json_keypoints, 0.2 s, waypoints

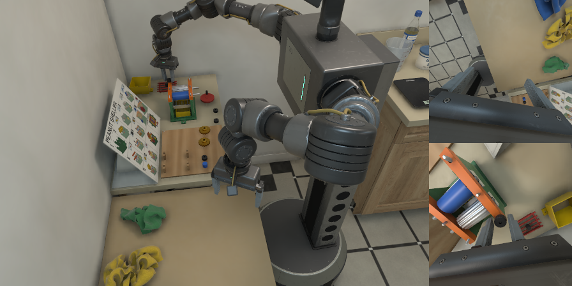R 564 -552 146, 0 0 -100, 89 -46 0, 31. L 401 340 313, 0 0 -100, 84 -54 0, 110. Base. Camera 508 874 1059, -7 -71 -70, -99 16 -6
{"right": {"points": [564.4, -551.6, 265.9, 541.5, -539.9, 145.9, 586.9, -563.4, 145.9]}, "left": {"points": [400.0, 339.8, 433.3, 455.3, 304.7, 313.7, 345.8, 374.7, 313.0]}, "base": [0.0, 0.0, 0.000]}

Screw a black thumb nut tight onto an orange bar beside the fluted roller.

{"right": {"points": [564.6, -551.8, 265.7, 556.8, -545.1, 145.7, 572.0, -558.3, 145.7]}}
